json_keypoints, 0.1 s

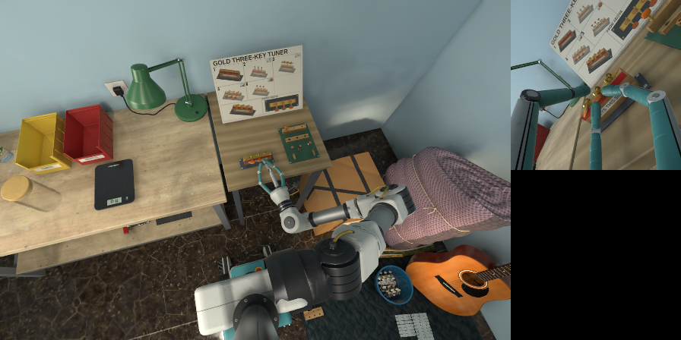R 495 -175 67, 99 14 -6, -5 -11 -99, 19, tips 0 -16 199, 14 8 199, -14 8 199. Base. Camera 39 -24 1052, 40 -10 -91, -24 -97 0
{"arm": {"points": [376.2, -191.6, 74.7, 495.8, -173.1, 86.4, 493.9, -177.3, 47.6], "thumb": [0.0, -16.0, 199.2], "index": [13.6, 8.3, 199.0], "middle": [-13.8, 8.0, 198.9]}, "base": [0.0, 0.0, 0.000]}

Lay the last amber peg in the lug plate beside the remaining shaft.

{"arm": {"points": [388.2, -211.7, 131.5, 507.1, -194.0, 113.5, 495.3, -194.8, 76.5], "index": [13.2, 7.6, 199.0], "middle": [-13.4, 7.3, 198.9]}, "base": [0.0, 0.1, 0.000]}
